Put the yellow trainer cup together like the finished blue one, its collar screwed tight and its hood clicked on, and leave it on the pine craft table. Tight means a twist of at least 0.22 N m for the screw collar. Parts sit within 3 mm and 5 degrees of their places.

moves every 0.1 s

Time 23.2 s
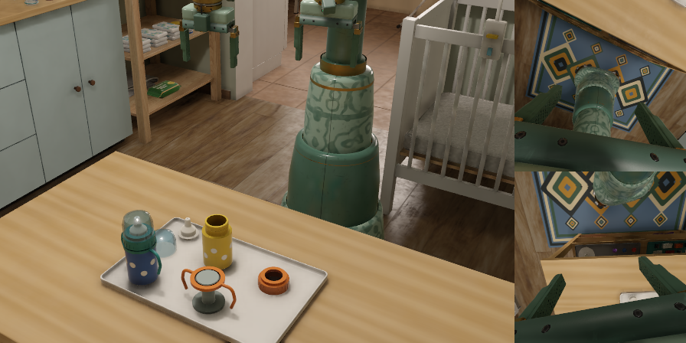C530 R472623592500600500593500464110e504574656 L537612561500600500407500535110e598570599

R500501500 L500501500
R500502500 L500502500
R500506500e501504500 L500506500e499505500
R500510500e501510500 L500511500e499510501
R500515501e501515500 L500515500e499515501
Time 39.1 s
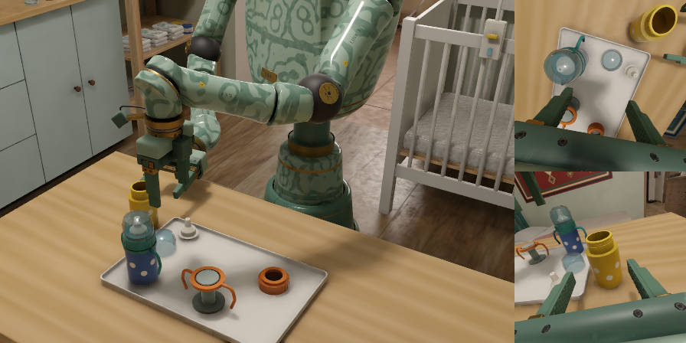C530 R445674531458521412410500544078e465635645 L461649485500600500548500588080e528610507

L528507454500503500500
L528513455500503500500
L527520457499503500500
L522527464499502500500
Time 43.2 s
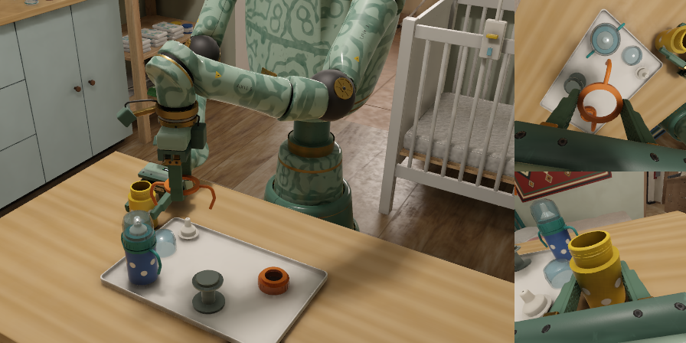C530 R436680518457520412410500544053e465629627 L465639479499600499504501600061e531605501

L472495546501463500500
L471500547501463500500
L471505547501464501500
L472509546501465501500e477501519
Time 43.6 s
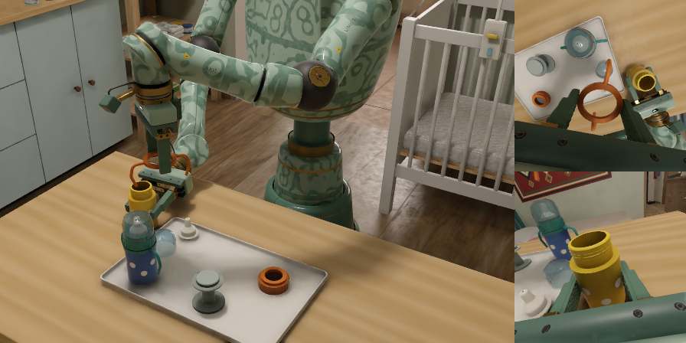C530 R436680518457520412410500544053e465629627 L454638496500600499458501591061e522602505

L474516544501468501500e477505524
L475523541500472500500e479507526
L479533534500481501500e484510526
L483540527500489501500e489512525
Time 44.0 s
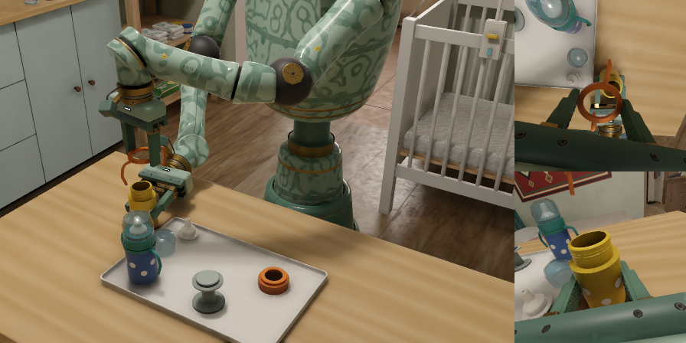C530 R436680519457520412410500544053e465629627 L442647515501600500421500562061e513605516

L489539517500495501500e494512522
L495535510
L498526504
L500518500
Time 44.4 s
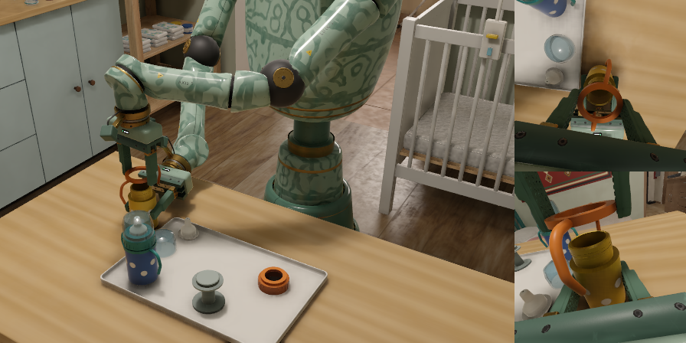C530 R436680519457520412410500544053e465629627 L439662521500600500419500558061e511609523

L500509499
hold
hold
hold
L501502499
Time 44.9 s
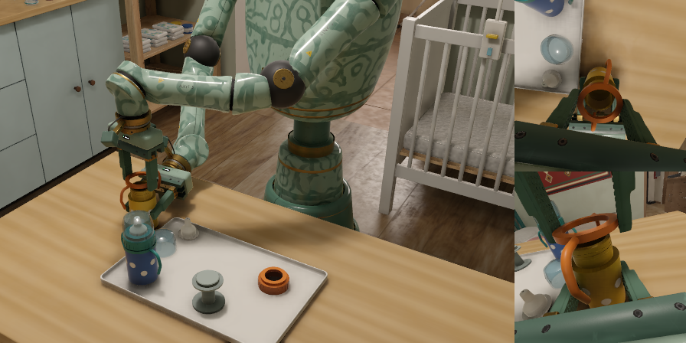C530 R436680519457520412410500544053e465629627 L439664520500600500419500558061e512610524

L501504499
L501505499
L500506500
L500506500
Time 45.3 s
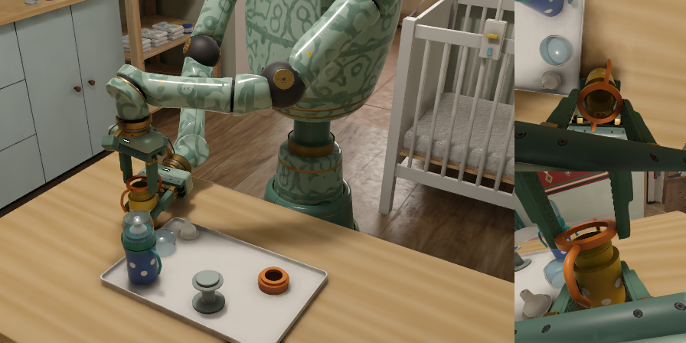C530 R436680519457520412410500544053e465629627 L439666520500600500419500558061e512610524

L500506500
L500506500
L500506501
L500506501
